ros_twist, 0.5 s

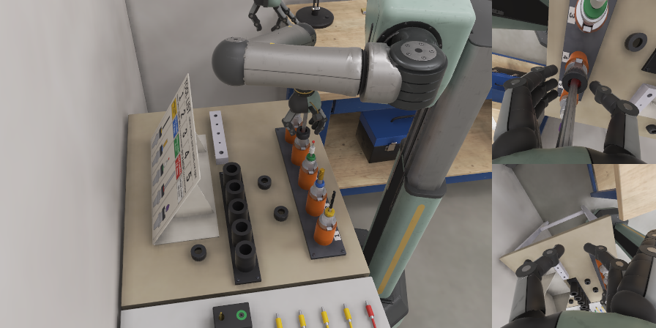R 416 -370 1134, 0 1 -100, -100 1 0, 30, tips 0 -24 145, 23 103 129, 0 23 147, -23 99 133. L 257 -25 1012, -8 -3 -100, 90 42 -9, 50, tips 0 34 145, 23 -33 147, 0 -34 147, -23 -34 147. Base. Camera 289 984 1951, 9 -66 -74, -99 -15 1

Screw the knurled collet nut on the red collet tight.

right_twist: {linear: {x: 0.000, y: 0.000, z: 0.000}, angular: {x: 0.00, y: 0.00, z: 0.00}}
right_gripper: {position: 0.030}
right_thumb: {thumb_x: 0.000, thumb_y: 0.000, thumb_z: 0.000}
right_index: {index_x: 0.000, index_y: 0.000, index_z: 0.000}
right_middle: {middle_x: 0.000, middle_y: 0.000, middle_z: 0.000}
right_ring: {ring_x: 0.000, ring_y: 0.000, ring_z: 0.000}
left_twist: {linear: {x: -0.001, y: 0.001, z: -0.005}, angular: {x: 0.01, y: 0.00, z: 1.90}}
left_gripper: {position: 0.045}
left_thumb: {thumb_x: 0.000, thumb_y: -0.011, thumb_z: 0.000}
left_index: {index_x: 0.000, index_y: 0.009, index_z: 0.001}
left_middle: {middle_x: 0.000, middle_y: 0.008, middle_z: 0.000}
left_ring: {ring_x: 0.000, ring_y: 0.010, ring_z: 0.000}
cmd_vel: {linear: {x: 0.000, y: 0.000}, angular: {z: 0.000}}
